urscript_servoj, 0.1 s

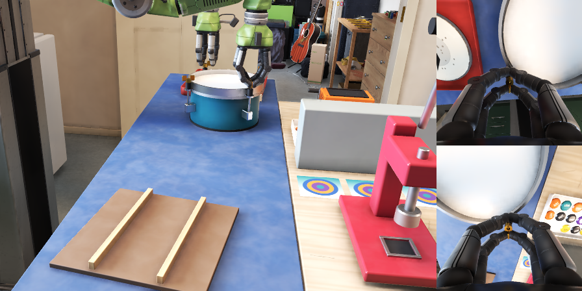R joints -10 33 25 48 131 133 130, 630 -99 149, 0 0 -100, 98 20 0, 0, tips 18 -5 145, 18 4 145, -18 5 145, -18 -8 145. L joints -14 -19 86 37 133 130 -129, 492 94 150, 0 0 -100, -12 -99 0, 0, tips 18 5 145, 18 -4 145, -18 -5 146, -18 7 146. Torso joints 832. Base. Camera 625 -1258 459, -6 92 -40, 100 8 4
servoj([-0.1791, 0.5695, 0.4295, 0.8398, 2.2828, 2.3262, 2.2626]) # right
rq_move(255) # right
set_thumb([0.018, -0.005, 0.145]) # right
set_index([0.018, 0.004, 0.145]) # right
set_middle([-0.018, 0.005, 0.145]) # right
set_ring([-0.018, -0.008, 0.145]) # right
servoj([-0.2452, -0.3315, 1.4951, 0.6450, 2.3295, 2.2608, -2.2580]) # left
rq_move(255) # left
set_thumb([0.018, 0.005, 0.145]) # left
set_index([0.018, -0.004, 0.145]) # left
set_middle([-0.018, -0.005, 0.146]) # left
set_ring([-0.018, 0.007, 0.146]) # left
set_torso([0.832])
set_base([0.000, 0.000, 0.0000])

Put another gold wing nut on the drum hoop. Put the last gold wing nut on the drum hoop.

servoj([-0.1785, 0.5657, 0.4295, 0.8433, 2.2825, 2.3217, 2.2620]) # right
set_thumb([0.018, 0.024, 0.124]) # right
set_index([0.018, -0.037, 0.110]) # right
set_middle([-0.018, -0.038, 0.110]) # right
set_ring([-0.018, 0.035, 0.112]) # right
servoj([-0.2460, -0.3332, 1.4936, 0.6442, 2.3270, 2.2624, -2.2566]) # left
set_thumb([0.018, -0.024, 0.125]) # left
set_index([0.018, 0.036, 0.111]) # left
set_middle([-0.018, 0.038, 0.110]) # left
set_ring([-0.018, -0.037, 0.111]) # left
